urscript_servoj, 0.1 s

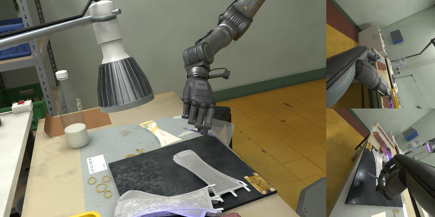R joints -6 40 94 60 -41 -48, 533 -505 834, 30 -13 -95, 80 57 18, 0, tips 21 47 128, 23 63 130, 8 53 74, -12 51 67, -26 50 61. L joints 6 27 74 131 -32 1, 673 370 973, 47 -86 17, -87 -43 23, 114, tips 18 13 147, 25 -124 148, 5 -124 149, -15 -125 145, -33 -123 122. Torso joints 876. Camera 1281 -156 1276, -78 -48 -39, -48 87 -12
servoj([-0.1065, 0.6947, 1.6431, 1.0525, -0.7097, -0.8417]) # right
rq_move(255) # right
set_thumb([0.021, 0.047, 0.128]) # right
set_index([0.023, 0.063, 0.130]) # right
set_middle([0.008, 0.053, 0.074]) # right
set_ring([-0.012, 0.051, 0.067]) # right
set_little([-0.026, 0.050, 0.061]) # right
servoj([0.1100, 0.4738, 1.2944, 2.2811, -0.5556, 0.0170]) # left
rq_move(0) # left
set_thumb([0.018, 0.013, 0.147]) # left
set_index([0.025, -0.124, 0.148]) # left
set_middle([0.005, -0.124, 0.149]) # left
set_ring([-0.015, -0.125, 0.145]) # left
set_little([-0.033, -0.123, 0.122]) # left
set_torso([0.876])

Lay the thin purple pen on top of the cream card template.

servoj([-0.1876, 0.6747, 1.6846, 0.8597, -0.4944, -0.6478]) # right
set_thumb([0.022, 0.054, 0.124]) # right
set_index([0.024, 0.056, 0.126]) # right
set_middle([0.008, 0.053, 0.075]) # right
set_ring([-0.012, 0.050, 0.067]) # right
